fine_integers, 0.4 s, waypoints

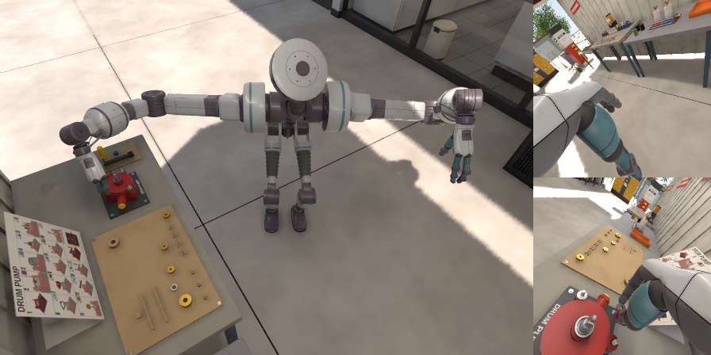R 477 -816 122, 3 2 -100, 89 45 4, 5, tips 22 40 154, 24 77 155, 9 55 81. L 508 569 259, 0 0 -100, -100 0 0, 119, tips 21 14 152, 30 -130 154, 6 -130 154. Base. Camera 1401 -158 1230, -66 1 -75, 2 100 0
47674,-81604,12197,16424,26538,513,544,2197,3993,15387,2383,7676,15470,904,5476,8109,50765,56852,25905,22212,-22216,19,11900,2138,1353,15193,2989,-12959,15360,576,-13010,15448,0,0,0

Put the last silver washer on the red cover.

44203,-85311,12021,16450,26571,409,0,2346,4693,15235,2466,7062,15309,904,5477,8097,50782,56847,25890,22215,-22217,2,11900,2139,1353,15193,2989,-12959,15360,577,-13009,15449,-28,-19,10
